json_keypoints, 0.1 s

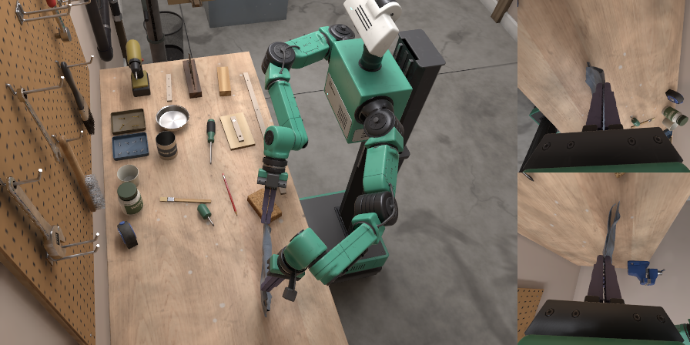R 441 333 1026, 28 66 -70, -94 33 -7, 2. L 487 528 1029, 32 -7 -94, 91 -23 33, 2. Camera 648 963 2134, -16 -57 -80, -97 23 3
{"right": {"points": [407.6, 253.9, 1110.5, 451.6, 329.2, 1027.2, 431.2, 336.2, 1025.7]}, "left": {"points": [447.6, 536.0, 1142.2, 496.7, 525.3, 1032.7, 476.4, 530.4, 1025.4]}}

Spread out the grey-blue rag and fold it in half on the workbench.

{"right": {"points": [430.6, 250.2, 1109.4, 486.1, 323.1, 1031.3, 468.0, 331.2, 1028.5]}, "left": {"points": [468.6, 533.6, 1138.5, 533.2, 518.8, 1037.8, 512.1, 524.4, 1026.4]}}
